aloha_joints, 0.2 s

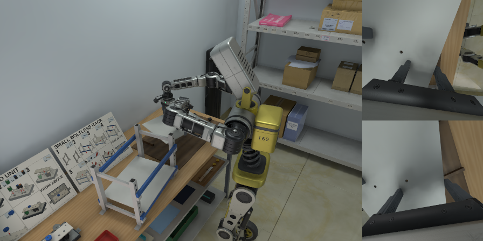R joints 88 30 -95 58 -85 86 -35, 567 -225 986, -6 3 -100, 89 -45 -7, 106. L joints 98 -4 -109 80 -84 69 -33, 426 -98 982, 10 -5 -99, -89 44 -11, 61. Torso joints 485. Base. Camera -121 1118 1943, 34 -76 -55, -92 -39 -3
[1.708, -0.072, -1.899, 1.400, -1.470, 1.204, -0.583, 0.55, 1.529, 0.518, -1.656, 1.020, -1.489, 1.496, -0.608, 0.96, 0.485, 0.000, 0.000, 0.000]

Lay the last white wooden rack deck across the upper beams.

[1.761, -0.057, -1.821, 1.312, -1.412, 1.271, -0.804, 0.53, 1.601, 0.528, -1.629, 0.997, -1.441, 1.590, -0.533, 0.94, 0.485, 0.000, 0.000, 0.000]
